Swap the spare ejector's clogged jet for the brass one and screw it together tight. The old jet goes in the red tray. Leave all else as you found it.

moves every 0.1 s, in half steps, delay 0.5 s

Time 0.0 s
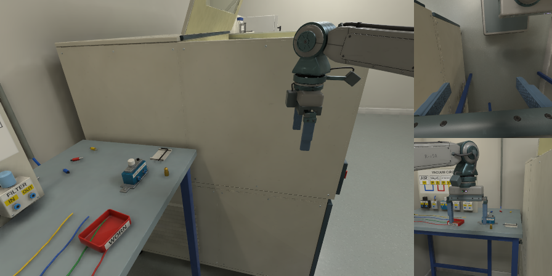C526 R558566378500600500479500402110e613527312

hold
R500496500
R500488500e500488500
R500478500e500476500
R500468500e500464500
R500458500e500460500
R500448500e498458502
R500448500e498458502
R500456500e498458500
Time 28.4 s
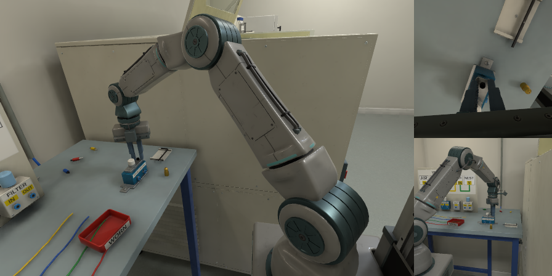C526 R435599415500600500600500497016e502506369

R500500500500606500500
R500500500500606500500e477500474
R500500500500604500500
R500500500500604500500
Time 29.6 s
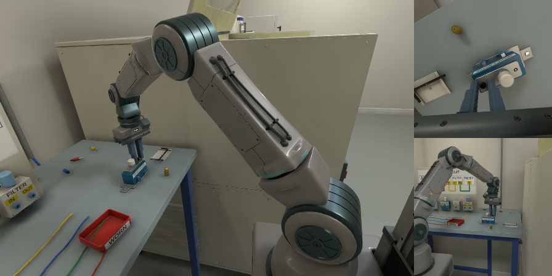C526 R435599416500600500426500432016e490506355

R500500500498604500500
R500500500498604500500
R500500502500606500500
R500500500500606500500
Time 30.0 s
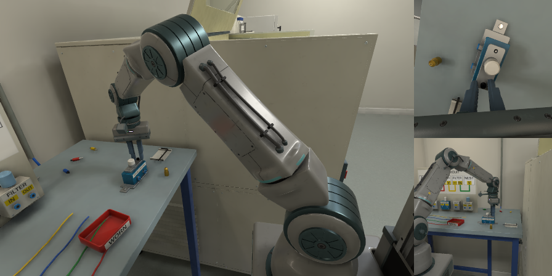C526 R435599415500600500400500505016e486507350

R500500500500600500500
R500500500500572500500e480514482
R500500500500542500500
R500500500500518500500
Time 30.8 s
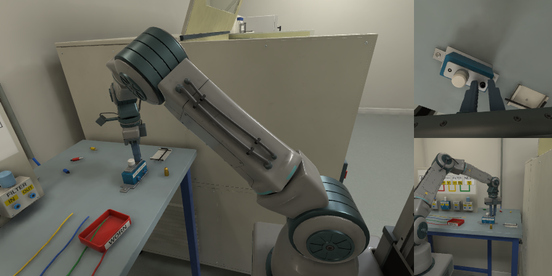C526 R435599415500600500481500598016e478513343

hold
hold
R500500500500492500500
R500500500500456500500
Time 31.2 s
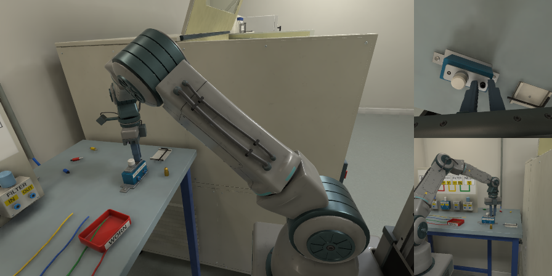C526 R435599415500600500484500599009e478513343

R500500500500416500500
R500500500500398500500
R500500500500396500500
R500500500500394500500
R500500500500394500500
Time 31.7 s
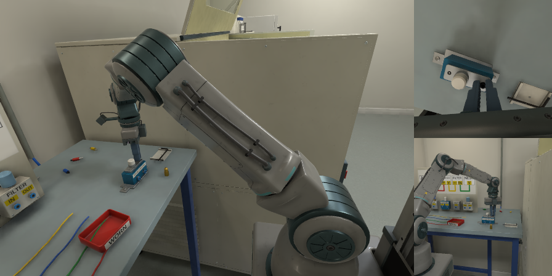C526 R435599415500600500478500597009e479512344

R500500500500396500500
R500500500500396500500
R500500500500394500500
R500500500500394500500
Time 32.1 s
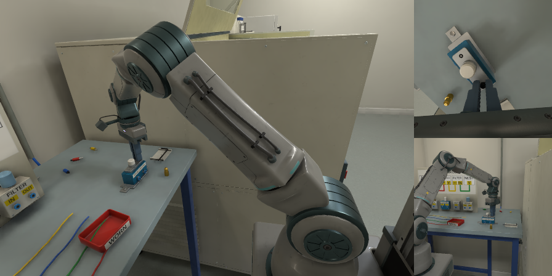C526 R435599415500600500417500556009e483509348

R500500500500394500500
R500500500500394500500
R500500500500394500500
R500500500500396500500
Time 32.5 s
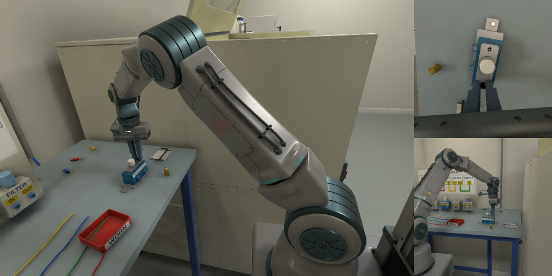C526 R435599415500600500402500481009e488507352

R500500500500396500500
R500500500500394500500
R500500500500394500500
R500502500500396500500
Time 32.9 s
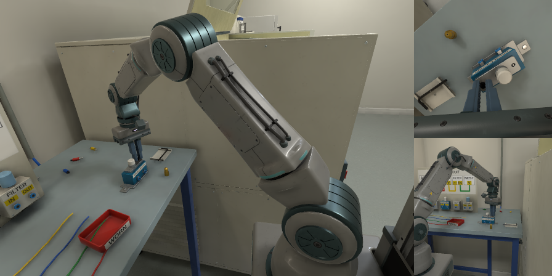C526 R435599415500600500445500416009e492506357

R500502500500396500500
R500502500500394500500
R500502500500394500500
R500502500500394500500
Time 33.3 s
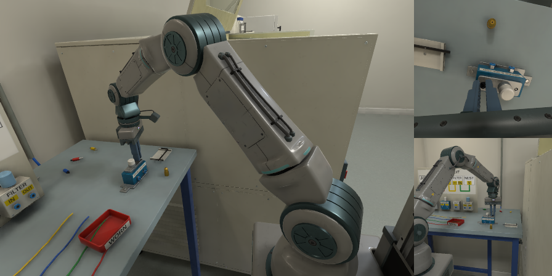C526 R435599415500600500521500402009e496505361

R500502500500394500500
R500502500500396500500
R500502500500396498500e510506517
R500502500500400498500
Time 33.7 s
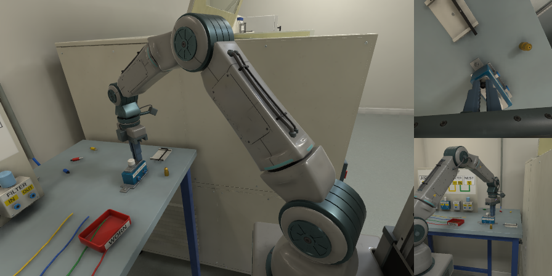C526 R435598415500600500584500446009e500505366

R500502500500426500500
R500500500498458500500
R500500500500482500500
hold
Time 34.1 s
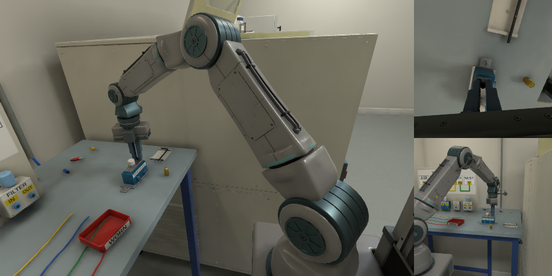C526 R435598415500600500598500521009e504506370

hold
R500500500498502500510
R500500500500500500507
R500500500500500500500
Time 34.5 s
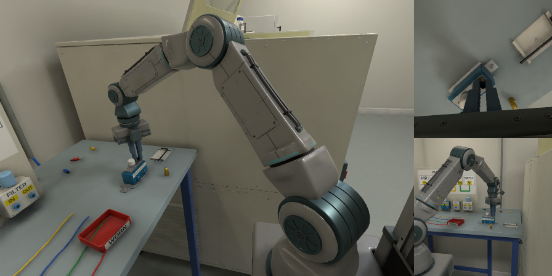C526 R435598415500600500577500563009e505507372

hold
R500500500500508500500
R500500500500544500500
R500500500500584500500
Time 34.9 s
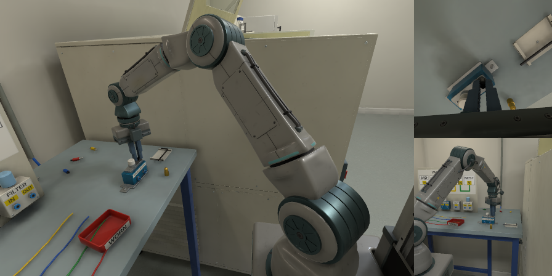C526 R435598415500600500577500563019e505507373

R500500500500602500500
R500500500500604500500
R500500500500606500500
R500498500500606500500
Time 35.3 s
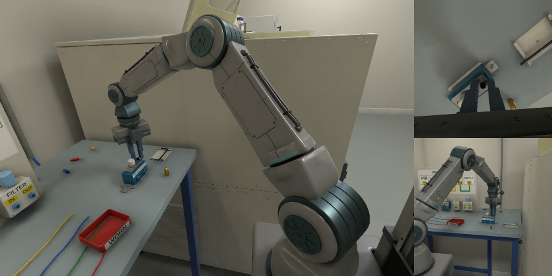C526 R435599415500600500581500559016e505506372

R500498500500604500500
R500500500500604500500
R500500500500606500500
R500500500500606500500
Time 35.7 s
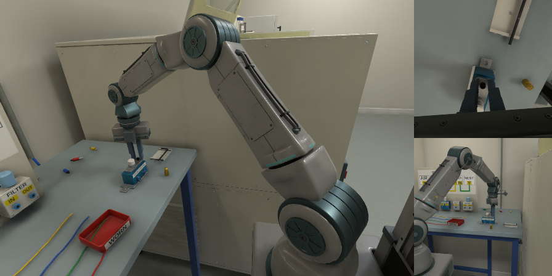C526 R435599415500600500599500488016e501506367

R500500498500606500500
R500500498500606500500
R500500500500604500500
R502500500500604500500
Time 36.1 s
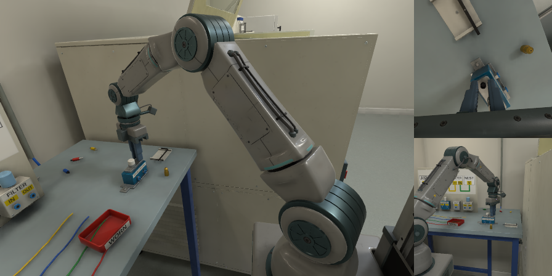C526 R435599416500600500561500421016e497505363

R500500500500606500500
R500500500498606500500
R500500500498606500500e474508477
R500500502500606500500
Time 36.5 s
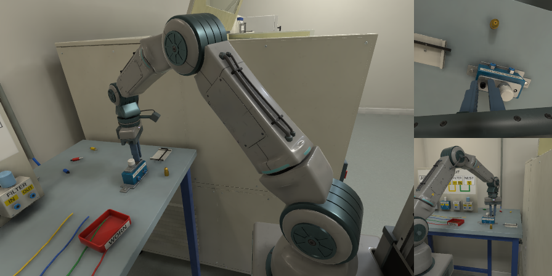C526 R435598415500600500487500401016e494505358

R498500500500604500500
R500500500500604500500
R502500500500606500500
R500500498500606500500
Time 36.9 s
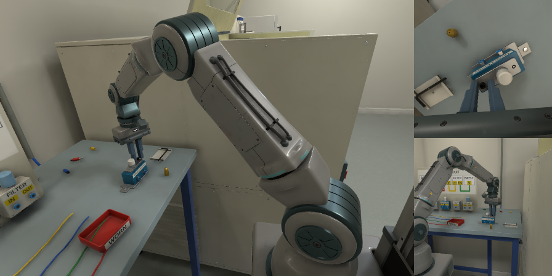C526 R435598415500600500420500440016e489506354

R500500500500604500500
R500500502500604500500
R500500500498606500500
R500500498498600500500
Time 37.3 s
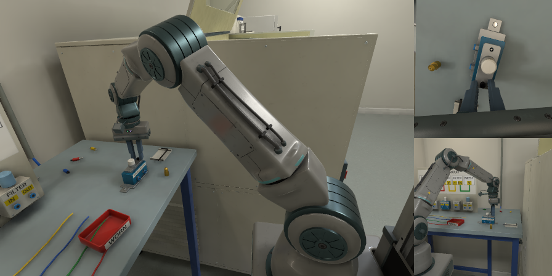C526 R435598416500600500401500514016e485508349

R500500500500572500500
R500500500500542500500
R500500500500518500500
hold
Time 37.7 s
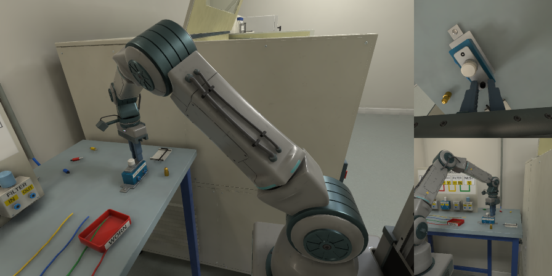C526 R435598415500600500440500580016e480511345

hold
R500500500500500500484
hold
hold
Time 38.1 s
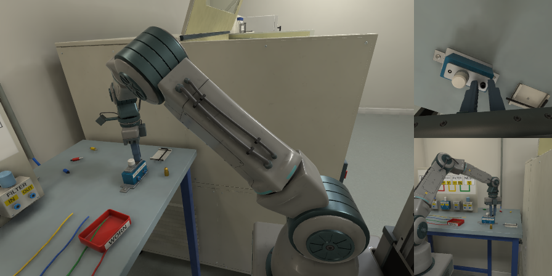C526 R435598415500600500483500599016e478512343

hold
R500500500500492500500
R502500500500456500500
R502500500500416500500
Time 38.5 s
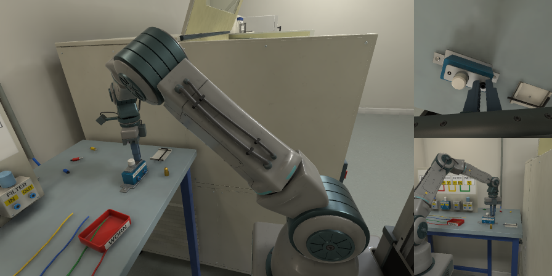C526 R435599415500600500484500599009e478512343

R502500500500398500500
R500500500500396500500
R500500500500396500500
R500500500500394500500
R500500500500394500500e517492516
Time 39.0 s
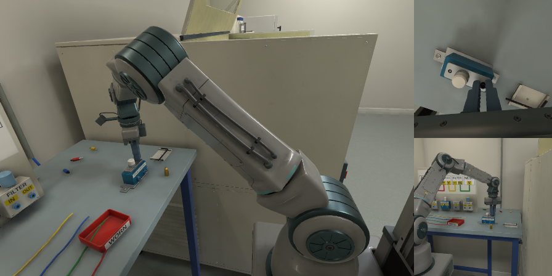C526 R435599415500600500462500593009e480511345

R500500500500394500500
R500500500500394500500
R500500500500396500500
R500500500500396500500
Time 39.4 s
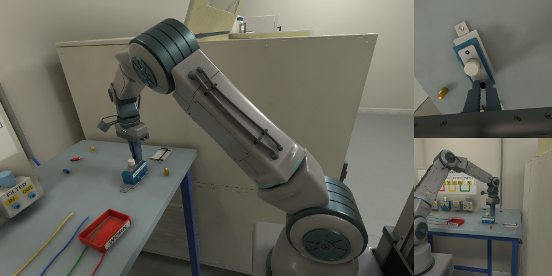C526 R435598415500600500408500539009e485508350

R500500500500394500500
R500500500500394500500
R500500500500394500500
R500500500500394500500
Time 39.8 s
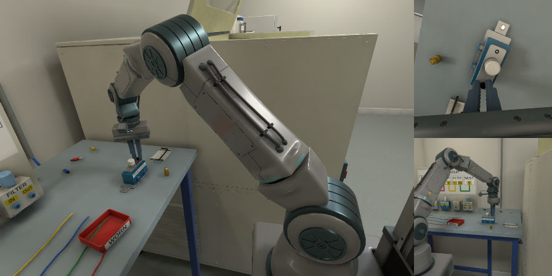C526 R435598415500600500408500461009e489506353

R500500500500396500500
R500500500500396500500
R500500500500394500500
R500500500500394500500
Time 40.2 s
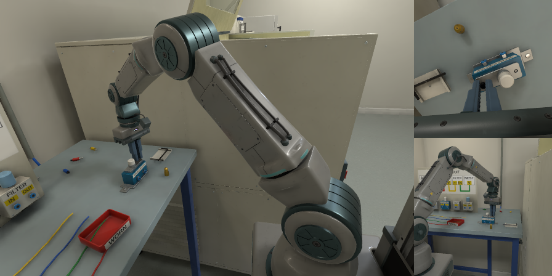C526 R435598415500600500462500407009e493505358

R500500500500394500500
R500500500500396500500
R500502500500396500500
R500502500498394500500
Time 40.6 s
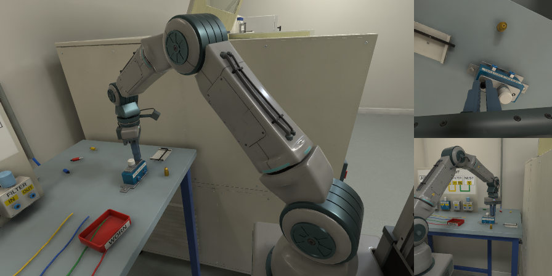C526 R435598415500600500539500408009e497505362

R500502500498394500500
R500502500500394500500
R500502500500400500500
R500500500500428500500
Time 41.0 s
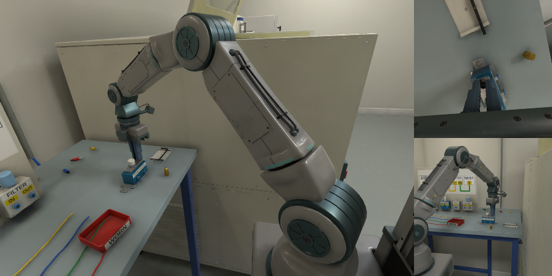C526 R435598415500600500593500463009e501505367

R500500500500460500500
R500496498500482500500
R500494500
R500494500
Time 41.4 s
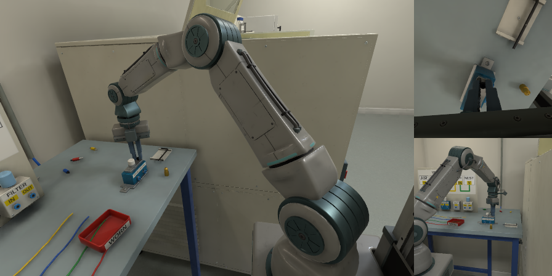C526 R435598415500600500592500540009e504506372

hold
hold
hold
R500488500500504500500
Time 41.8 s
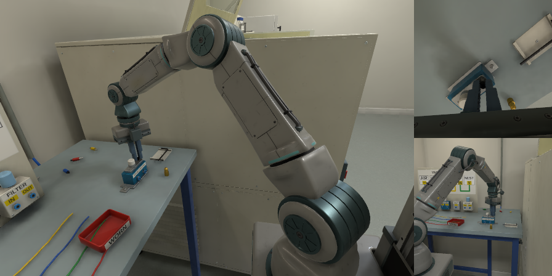C526 R435598415500600500577500564009e506506373

R502476500500512500500
R504468500500538500500
R506468501500566500500
R516480502500584500500
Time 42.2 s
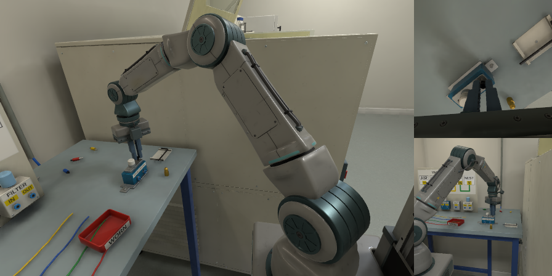C526 R435597415500600500577500564009e506506373

R528496501500592500500
R536506504500596500500
R536512502500596500500
R534514501500596500500
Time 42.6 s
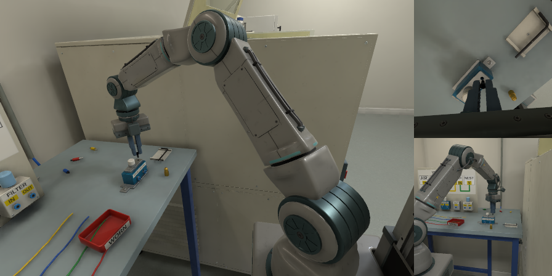C526 R436591415500600500592500540009e506504370

R534514501500596500500
R530516503500598500500e492492477
R524522502500598500500
R514528499500596500500
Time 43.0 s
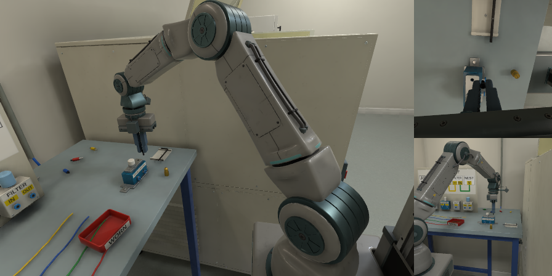C526 R443592416500600500596500471009e507500365

R510534501500596500500
R506538501500588500500
R502540500500576500500
R500534500500554500500
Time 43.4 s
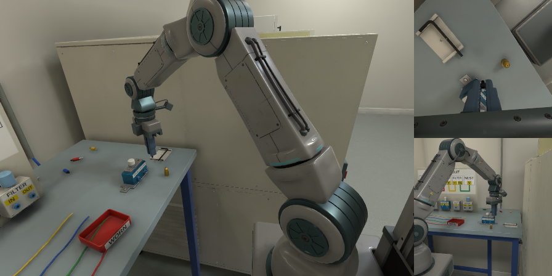C526 R449596416500600500552500414009e506498361

R500526500500532500500
R500522500500516500500
R500518500
R500510500
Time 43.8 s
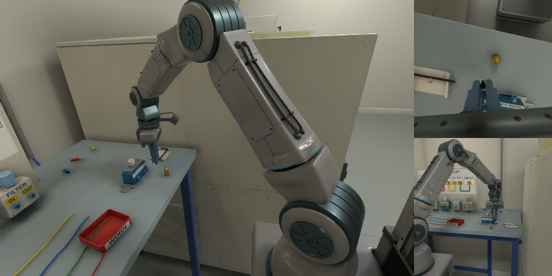C526 R450604416500600500489500401009e501500359

R500504500
hold
hold
R500502500500500500512
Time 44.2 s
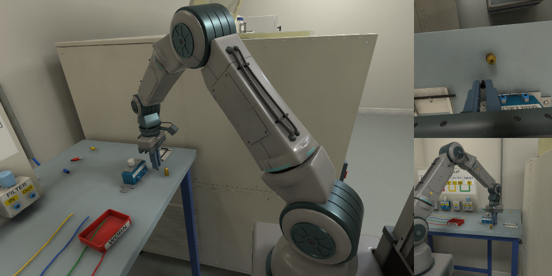C526 R451609416500600500473500404009e499502360

hold
hold
hold
R500488500
R500468500
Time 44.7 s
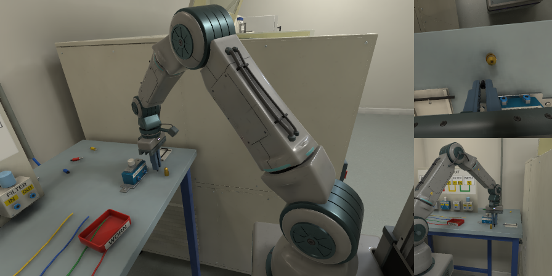C526 R451609416500600500474500404019e499502360

R500446500
R502428500
R487428491500500500515
R460436476
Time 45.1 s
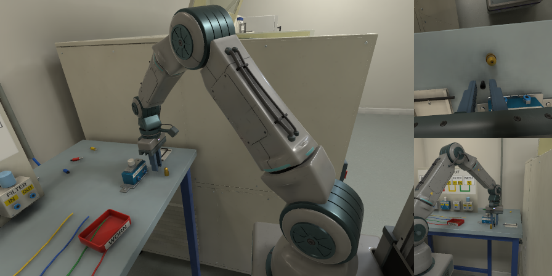C526 R450609416500600500474500404021e499502360

R439460464
R430486461
R437502466
R454504475
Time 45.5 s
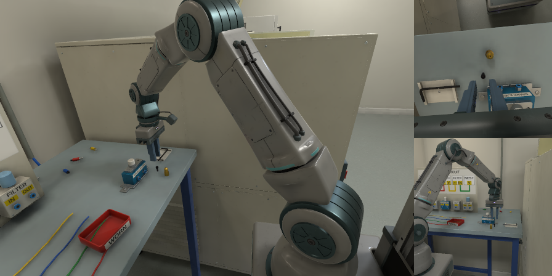C526 R450595416499600501473500404034e503498356

R475502485
hold
hold
hold
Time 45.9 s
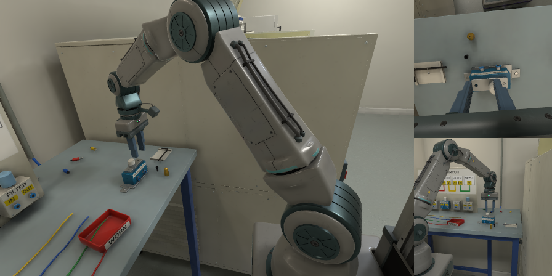C526 R436590408500600500474500404036e498500353

hold
hold
R500516500
R500532500
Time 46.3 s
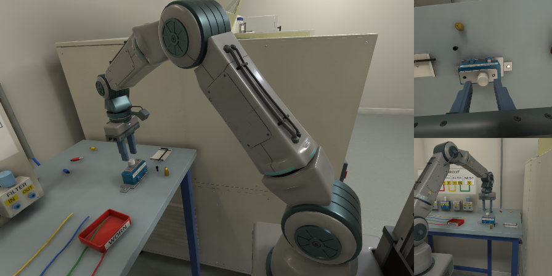C526 R433591406500600500474500404036e496501352

R500534500
R500526500
R500514498
R500506500
hold
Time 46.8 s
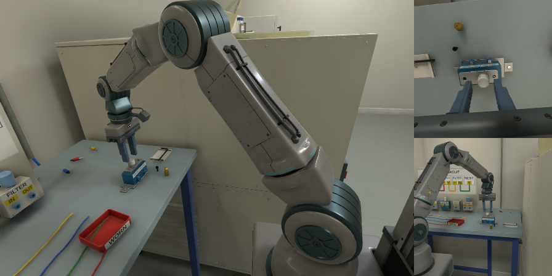C526 R433594406500600500474500404036e495501353

R500500500500500500465
hold
hold
hold
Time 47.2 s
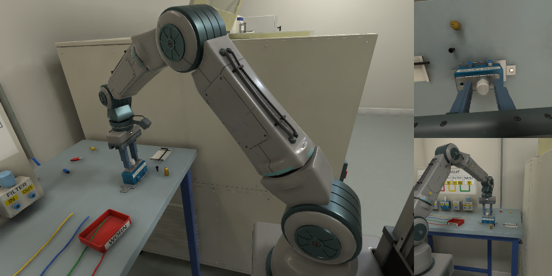C526 R433598406500600500474500404036e494502354

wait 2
R500482500
R502466500
R502454498
R507454493
R529474469
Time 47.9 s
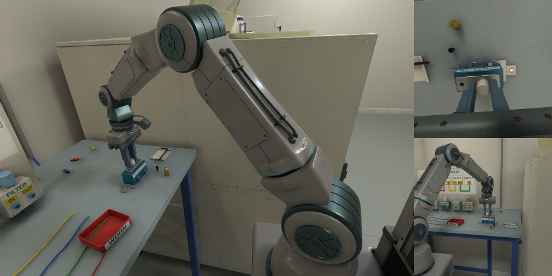C526 R433598406500600500474500404023e494502354

R552502443
R559530436
R550550447
R529564471
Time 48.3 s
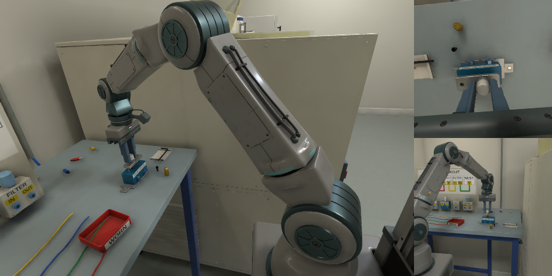C526 R433590406499600501474500404023e497500352

R509564489
R500554498
R500540502
R500528502
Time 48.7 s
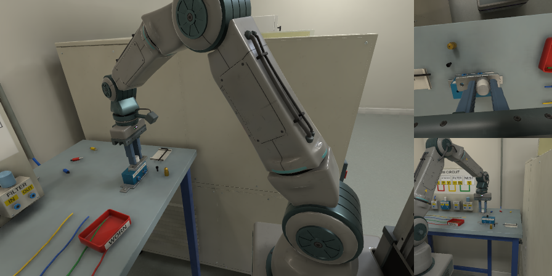C526 R443593395499600501474501404023e505493345

R500522500
R500512498
hold
R500500500
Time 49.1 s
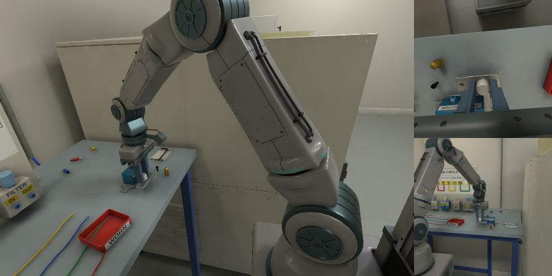C526 R446605392500600500474500404023e501495347

hold
R500500500500500500511
R500500500
hold
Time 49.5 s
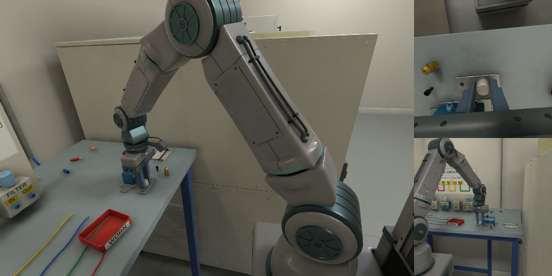C526 R446609392500600500474500404023e500496348

hold
R500498500
R500482500
R500462500
R500438500
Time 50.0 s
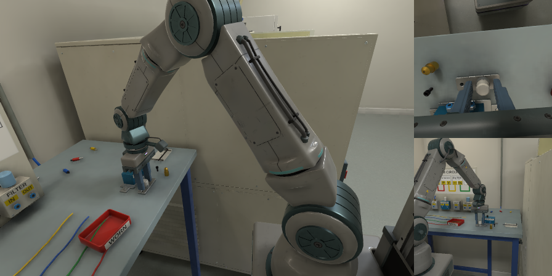C526 R446609392500600500474500404034e500496348

R498428504
R478440524
R459466544498498500484
R450492555
R453506552500500500500
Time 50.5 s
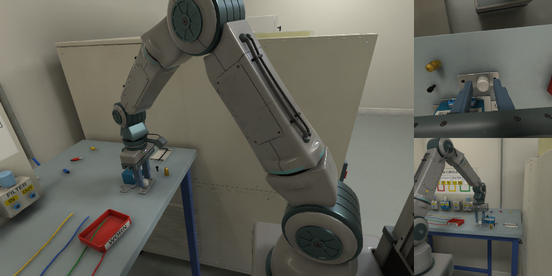C526 R446604392500600500474500404034e503494346

R464508537
R478506524
R491502513
hold
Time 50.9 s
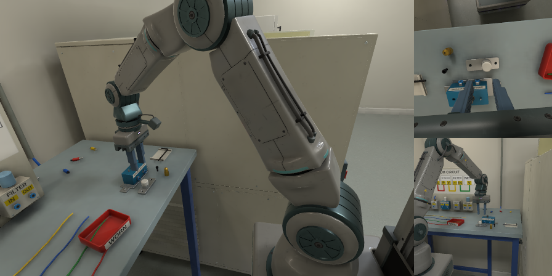C526 R440593399500600500475500403018e500497349

hold
hold
R498514500
R498526500
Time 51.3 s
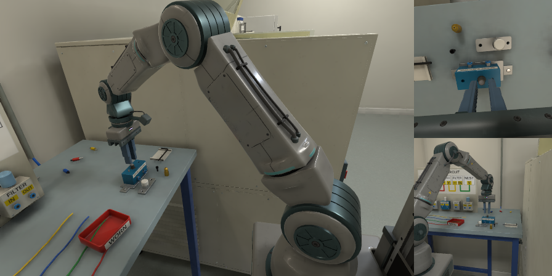C526 R433594406500600500474500403018e495502353

R500530498
R500526498
R500516500
hold
